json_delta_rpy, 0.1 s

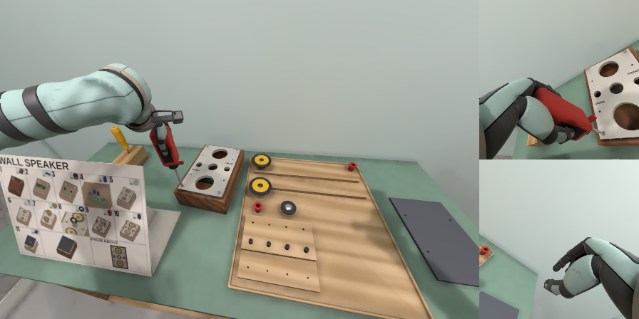R 521 -473 315, 34 -6 -94, 92 -18 34, 9, tips 13 24 104, 13 55 106, 5 37 62. L 537 269 250, 0 -1 -100, -92 -39 0, 36, tips 8 -15 104, 19 -63 105, 4 -64 105. Base. Head 9 29. Camera 208 14 522, 73 13 -67, 15 -99 -4

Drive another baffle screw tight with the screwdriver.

{"right": {"grip": 0.12}, "left": {"position": {"x": -0.2, "y": -0.6, "z": 1.5}, "grip": 0.26, "thumb": {"thumb_x": 1.3, "thumb_y": -0.9, "thumb_z": 0.0}, "middle": {"middle_x": 0.6, "middle_y": 0.8, "middle_z": -1.1}}}
